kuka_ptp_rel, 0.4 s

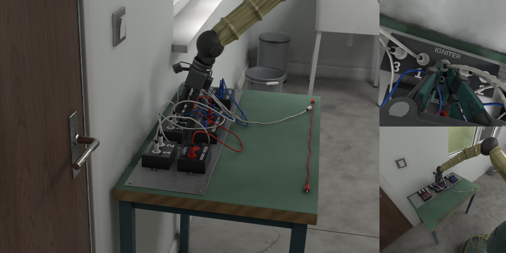R joints 127 13 18 81 -42 -35 38, 954 -221 74, 33 -4 -94, -15 -99 -1, 12. Torso joints 512. Camera 845 1581 802, 5 -91 -40, -100 -6 2

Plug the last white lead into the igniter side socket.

PTP_REL {A1 -0.17, A2 -0.11, A3 -0.12, A4 0.03, A5 0.02, A6 0.27, A7 0.06}
GRIP(0.0)
